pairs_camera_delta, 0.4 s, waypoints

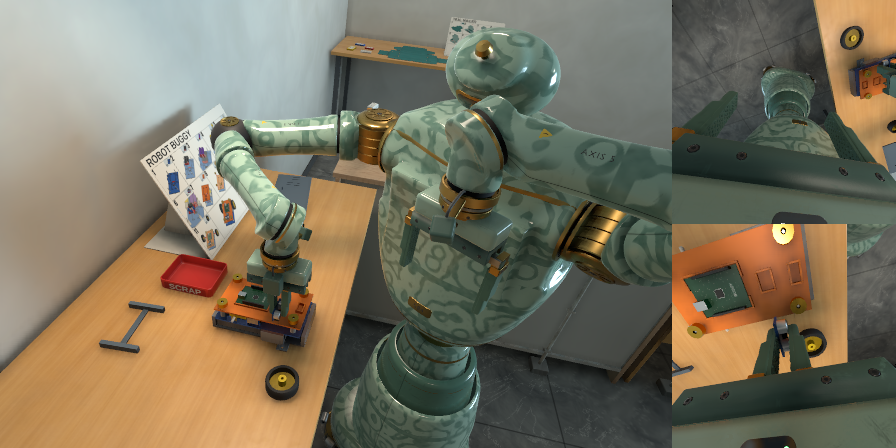R -112 165 815, -9 82 57, 97 20 -14, 13. L 146 76 572, -9 81 57, -70 -46 55, 110. Base. Camera 728, 9 -81 -57

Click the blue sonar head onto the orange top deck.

R: position x=-1 y=+1 z=+0 rotation rx=+0.1 ry=+0.1 rz=+0.0 grip=-13 | L: position x=+0 y=+1 z=+0 | base forward=-60 left=+2 turn_left=+0.0
